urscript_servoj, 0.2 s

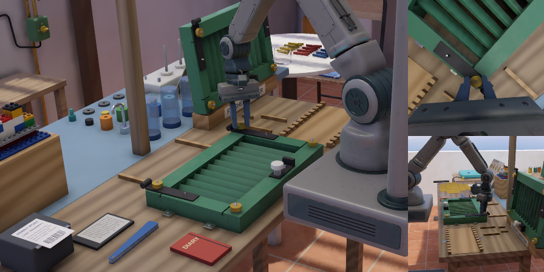R joints 13 36 0 109 5 41 -158, 510 -95 850, -9 8 -99, 63 78 0, 25. Torso joints 498. Base. Camera -571 1359 1608, 59 -70 -40, -78 -62 -6
servoj([0.2326, 0.6204, -0.0033, 1.9088, 0.0861, 0.7237, -2.7609])
rq_move(198)
set_torso([0.498])
set_base([0.000, 0.000, 0.0000])

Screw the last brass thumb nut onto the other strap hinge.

servoj([0.1903, 0.6088, -0.0842, 1.9404, 0.2384, 0.6784, -2.3892])
rq_move(255)
set_base([0.000, 0.000, -0.0003])
